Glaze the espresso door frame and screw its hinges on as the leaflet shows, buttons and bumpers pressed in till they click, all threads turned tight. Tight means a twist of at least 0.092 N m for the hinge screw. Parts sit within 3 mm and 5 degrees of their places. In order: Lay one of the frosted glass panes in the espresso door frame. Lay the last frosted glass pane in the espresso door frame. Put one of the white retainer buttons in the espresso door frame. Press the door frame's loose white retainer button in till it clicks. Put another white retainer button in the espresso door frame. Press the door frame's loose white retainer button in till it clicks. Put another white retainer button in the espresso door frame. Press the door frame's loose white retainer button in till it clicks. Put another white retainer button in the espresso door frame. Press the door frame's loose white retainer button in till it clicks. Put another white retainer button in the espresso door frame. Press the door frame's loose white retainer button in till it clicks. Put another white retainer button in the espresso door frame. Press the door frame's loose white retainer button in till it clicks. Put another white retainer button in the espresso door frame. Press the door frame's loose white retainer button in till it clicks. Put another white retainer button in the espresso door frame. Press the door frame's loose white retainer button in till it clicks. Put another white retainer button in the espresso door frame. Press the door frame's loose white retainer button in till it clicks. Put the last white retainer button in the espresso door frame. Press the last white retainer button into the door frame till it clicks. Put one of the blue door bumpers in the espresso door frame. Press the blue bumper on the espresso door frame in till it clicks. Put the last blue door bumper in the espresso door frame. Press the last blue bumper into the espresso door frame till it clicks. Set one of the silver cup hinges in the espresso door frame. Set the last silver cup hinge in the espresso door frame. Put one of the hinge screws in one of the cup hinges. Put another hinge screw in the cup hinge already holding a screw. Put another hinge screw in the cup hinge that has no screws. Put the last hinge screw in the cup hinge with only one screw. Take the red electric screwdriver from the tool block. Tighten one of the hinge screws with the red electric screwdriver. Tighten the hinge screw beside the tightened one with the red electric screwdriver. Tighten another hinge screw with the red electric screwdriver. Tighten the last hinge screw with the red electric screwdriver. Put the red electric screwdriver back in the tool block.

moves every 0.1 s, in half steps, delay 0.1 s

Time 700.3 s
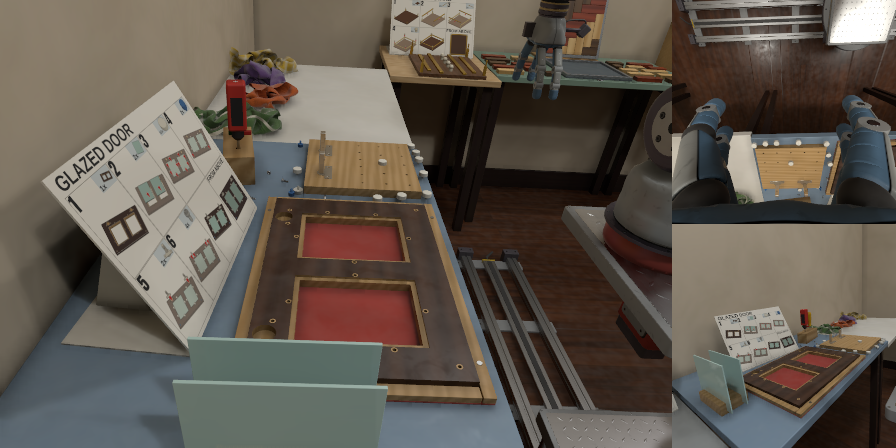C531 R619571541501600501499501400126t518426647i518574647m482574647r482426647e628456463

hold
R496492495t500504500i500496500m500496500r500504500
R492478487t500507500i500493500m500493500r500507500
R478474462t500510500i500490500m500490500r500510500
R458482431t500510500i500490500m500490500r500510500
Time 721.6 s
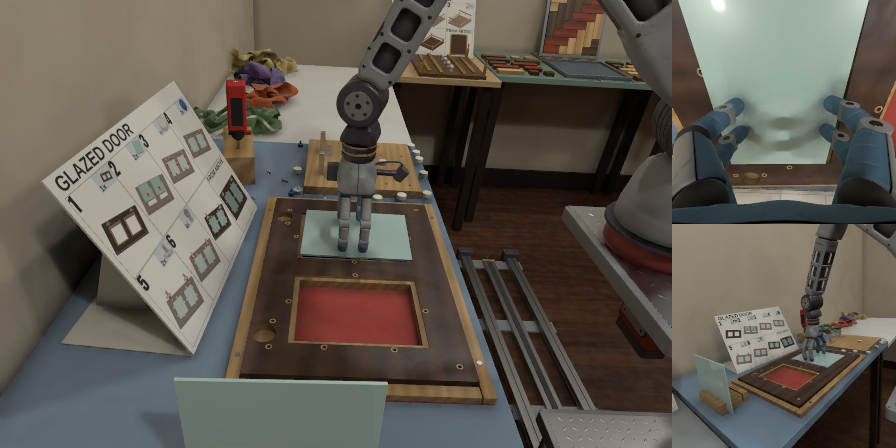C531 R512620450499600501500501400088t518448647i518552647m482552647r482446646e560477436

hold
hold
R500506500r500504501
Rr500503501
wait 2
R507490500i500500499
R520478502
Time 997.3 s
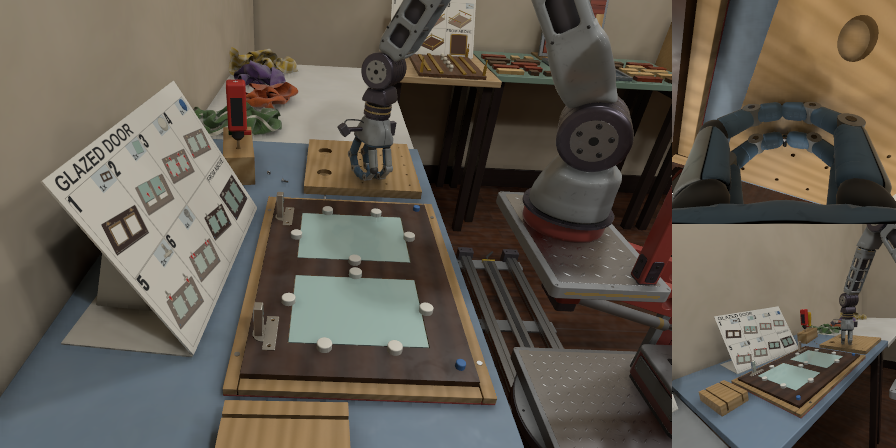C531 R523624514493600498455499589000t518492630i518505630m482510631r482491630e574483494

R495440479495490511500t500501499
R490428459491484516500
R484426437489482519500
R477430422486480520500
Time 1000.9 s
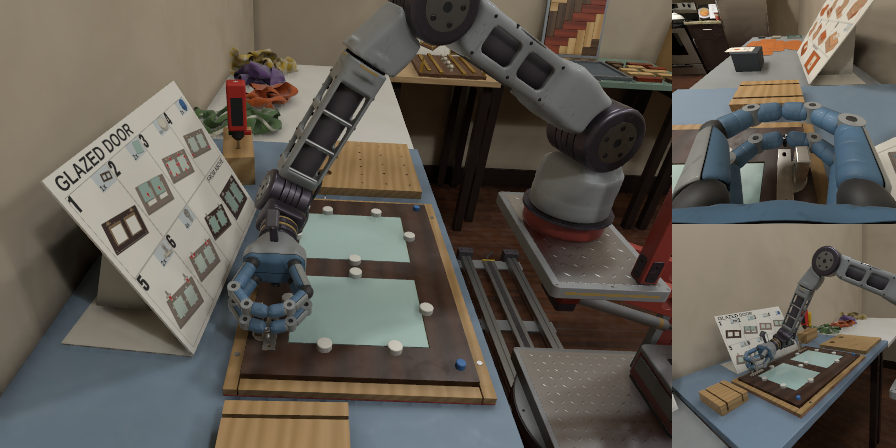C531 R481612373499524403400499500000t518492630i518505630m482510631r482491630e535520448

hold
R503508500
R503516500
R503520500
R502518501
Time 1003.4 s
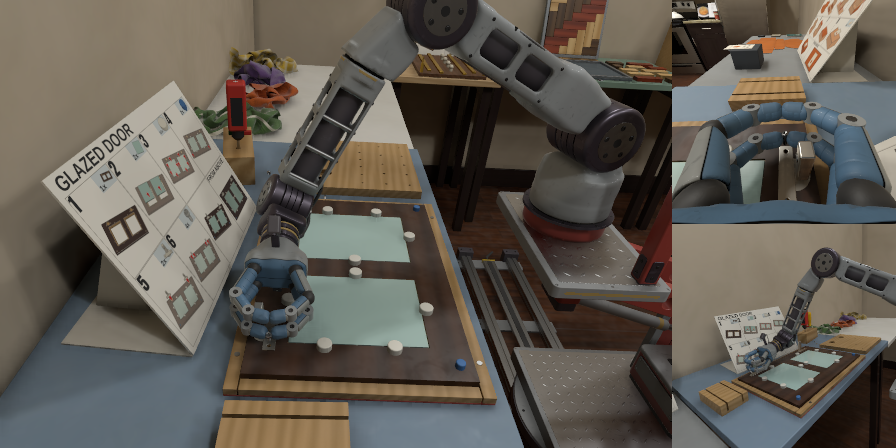C531 R481613373499524403400499501000t518492630i518505630m482510631r482491630e535521448

R498482499t500502500i500497499
R500480500
R500480500
R500480500t500501499
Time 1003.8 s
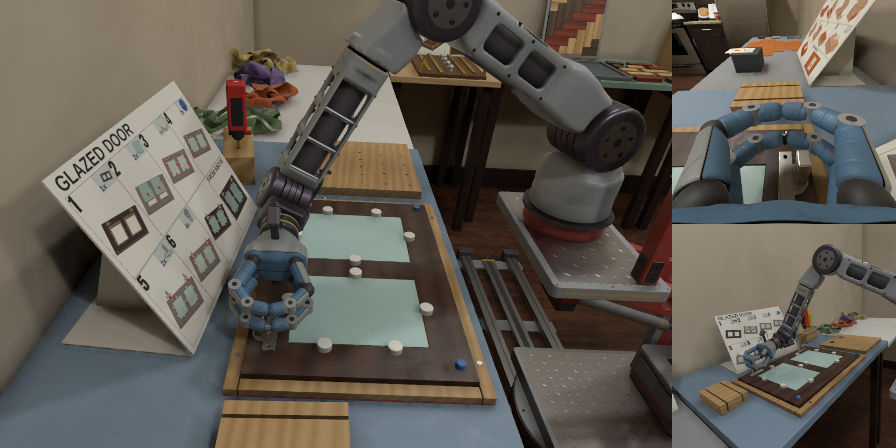C531 R481610373499524403400499501000t518492630i518505630m482510631r482491630e536519448

R500482500
R500480500
R499480502
R503482510
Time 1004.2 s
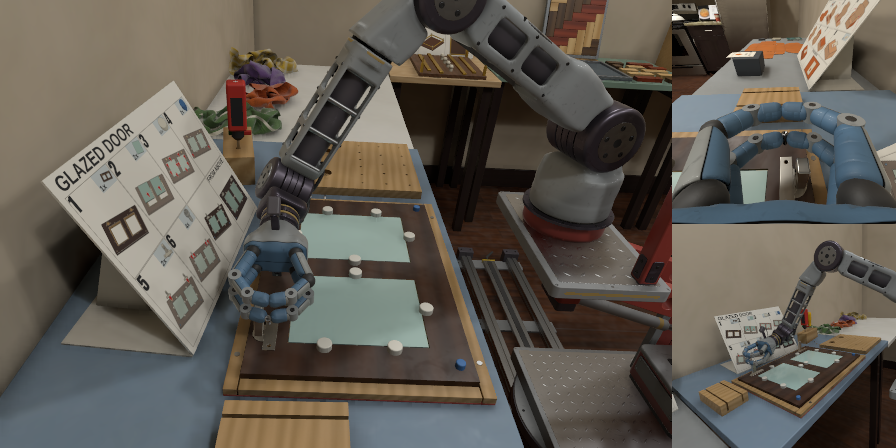C531 R481606373499524403400499501000t518492630i518505630m482510631r482491630e538516449

R508484523503500500500
R519488556507500500500
R527494586512500501500
R533500605514500500500
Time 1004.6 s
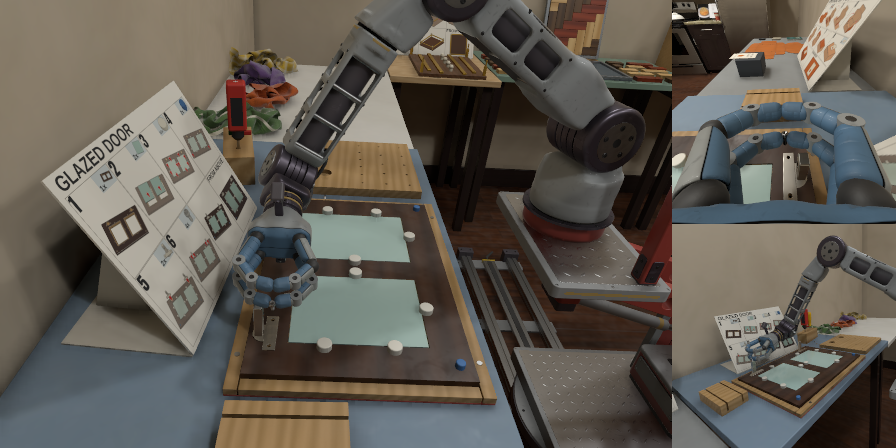C531 R483603378499527404400499501000t518492630i518505630m482510631r482491630e540511452

R535504609517500500500i500498498
R536506612517500500500
R537506613517498500500
R537506610517498497500i500498499
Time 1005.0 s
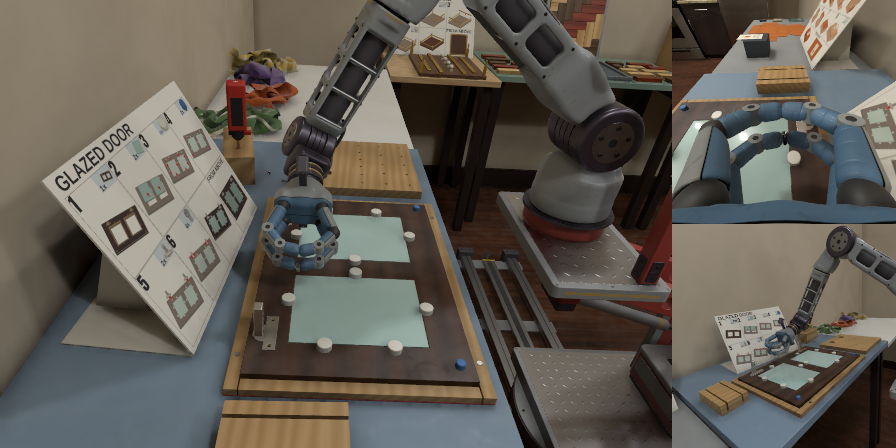C531 R490603401498537407400498502000t518492630i518505630m482510631r482491630e545503464

R537506610518498498500
R536508612517498500500
R536508612517500500500
R536510612517500500500
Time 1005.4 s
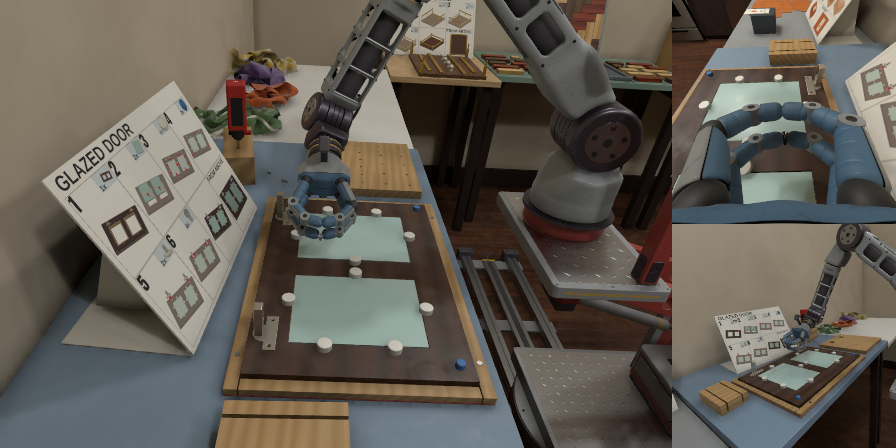C531 R498605424499547412400499501000t518492630i518505630m482510631r482491630e551497476

R537510610517498500500
R534512610517498500500
R534510610517500500500
R537512610518500498500
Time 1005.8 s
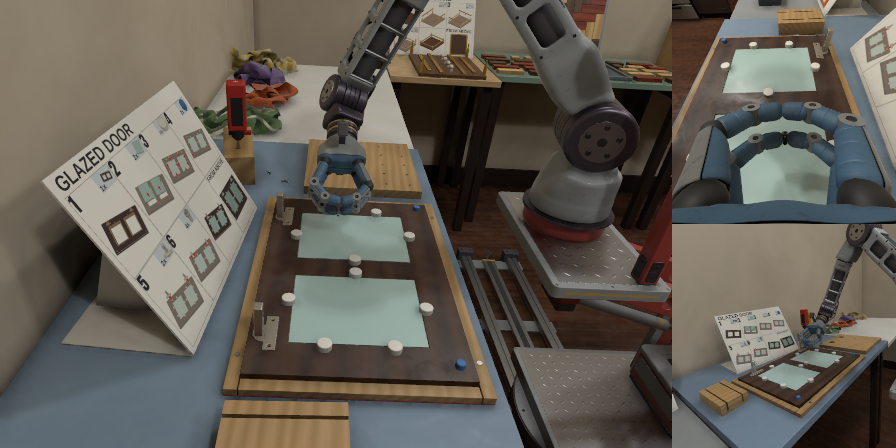C531 R506607447498557418400498501000t518492630i518505630m482510631r482491630e557493487

R537512610517500497500
R534514610516498499500
R534514610517498500500
R534514610517500500500
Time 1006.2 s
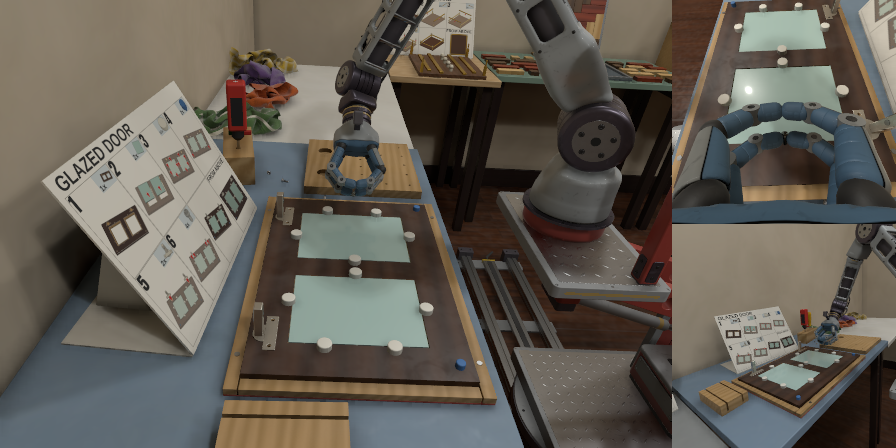C531 R514610469499566425400499501000t518492630i518505630m482511631r482491630e563490497

R534514610518500498500
R534516610518500498500
R533518609517498500500
R533522605517498500500
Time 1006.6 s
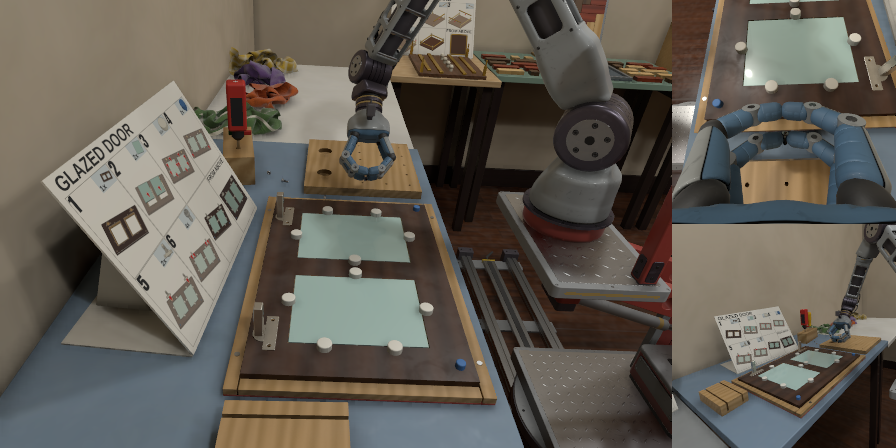C531 R521613492499574433400499501000t518492630i518505630m482511631r482491630e569490505

R529524594516500499500
R521524564513500499500
R510526534t500502499i500497499
R502518511
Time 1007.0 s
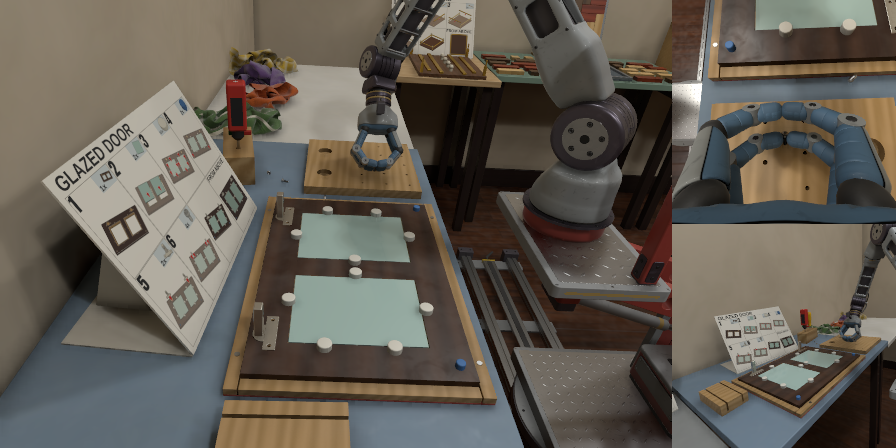C531 R528618511499580441400499501000t518492630i518505630m482510631r482491630e572491513

R499508504
hold
Rt500501499
hold
R499504502
R497510500502500501500i500498499
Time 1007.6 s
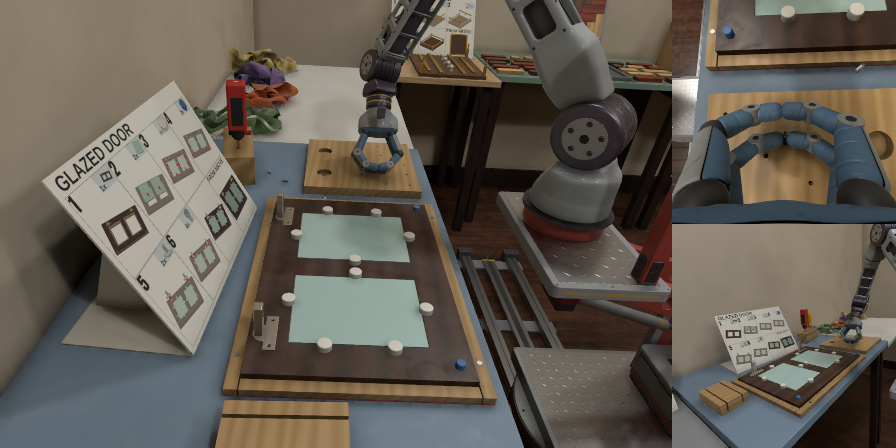C531 R528620512499581441400500501000t518492630i518505630m482510631r482491630e571492514

R497512500
R500508500
R500506500
R500504500
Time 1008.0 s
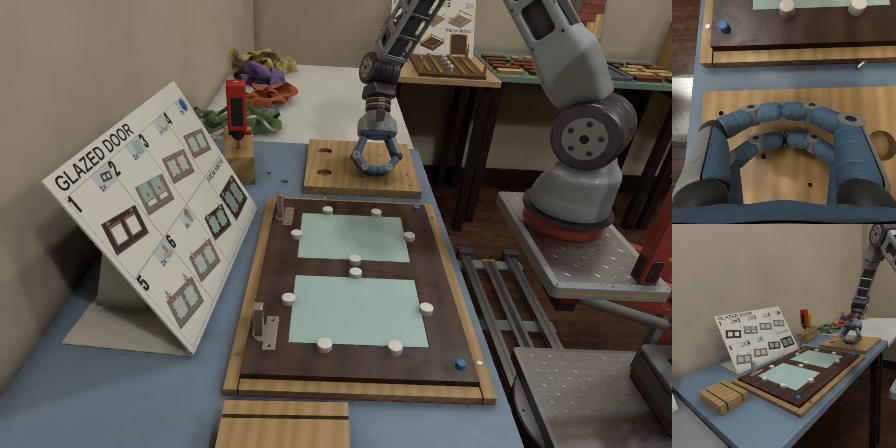C531 R528622512499581442400499501000t518492630i518505630m482510631r482491630e570493515

Rt500499500i500502499m500499498r500501499
Rt500494500i500508500m500503499r500496500
Rt500491501i500512500m500506500r500493500
Ri500510501m500507501r500492501
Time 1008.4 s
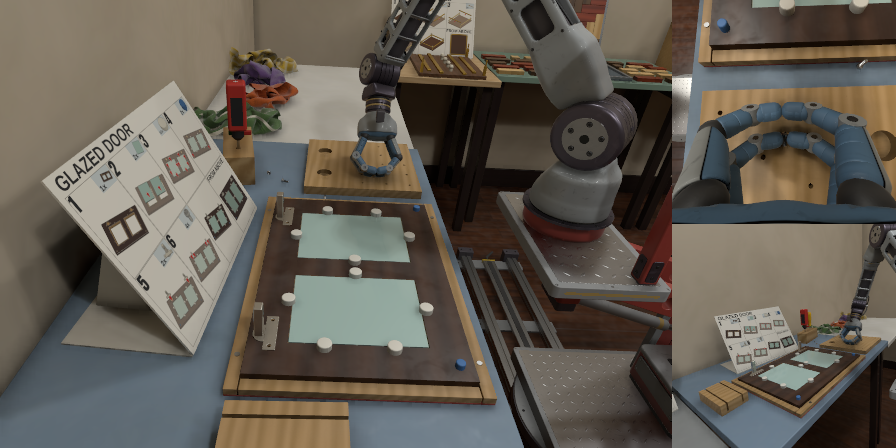C531 R528623512499581442400499501001t518490630i518507630m482511630r482490630e570494515

Rm500505501
Rt500499500m500502500
Rr500499500
hold
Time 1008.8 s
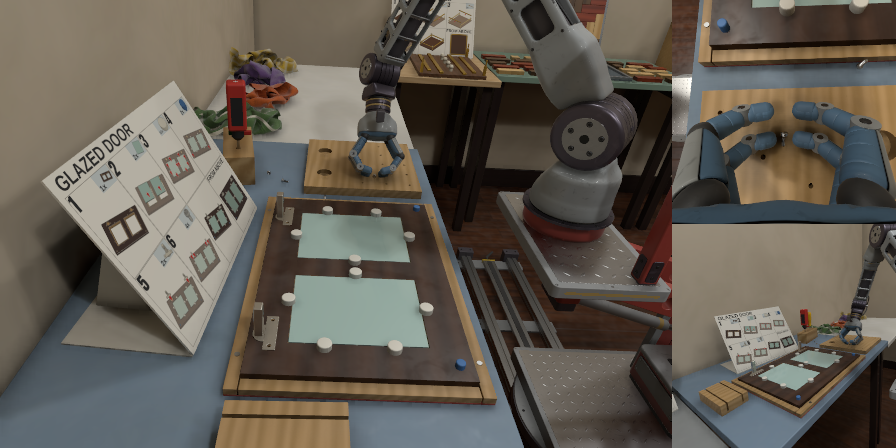C531 R528623512499582442400499501018t518483631i518516631m482517631r482483631e570494515

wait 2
R501498498506500499500
R500498497513502499500
R501498496522504501500
R499500494530504499500
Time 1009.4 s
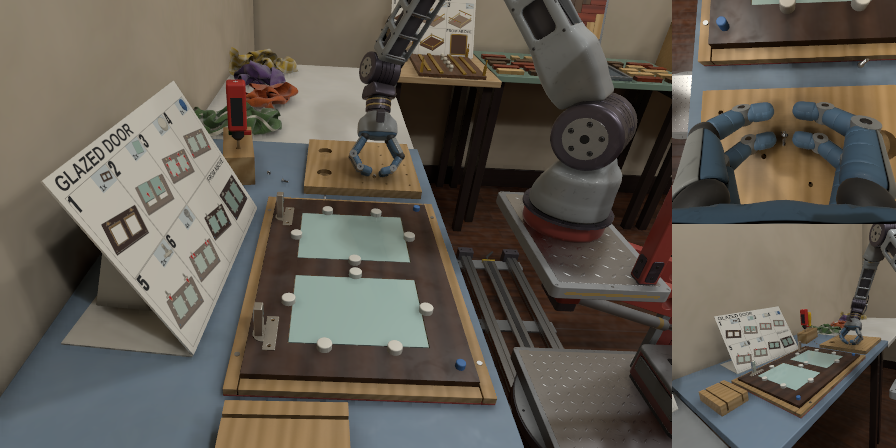C531 R528622512499584445400499501018t518483631i518517631m482517631r482483631e570492513

R499500494533504499500
R497502493534504497500
R501502496536506498500
R499502494536506498500
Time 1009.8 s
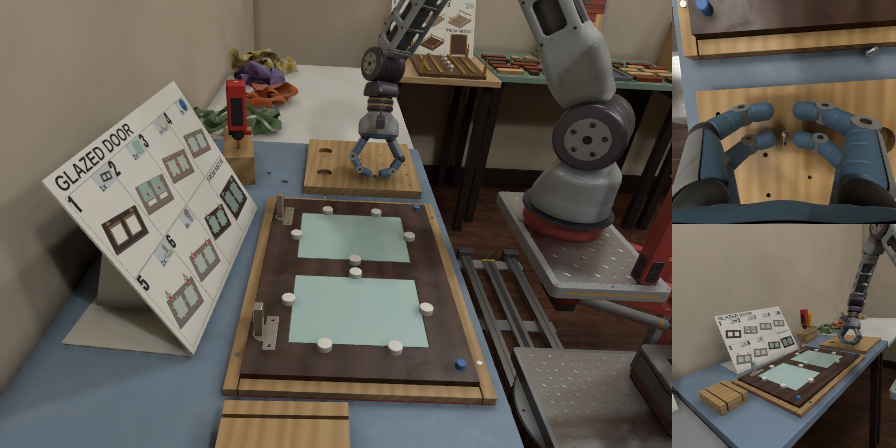C531 R527623512498594465400500504018t518483631i518517631m482517631r482483631e573487505

R501502496533504499500
R499504494528504498500
R500502497523504499500
R497502498514502500500
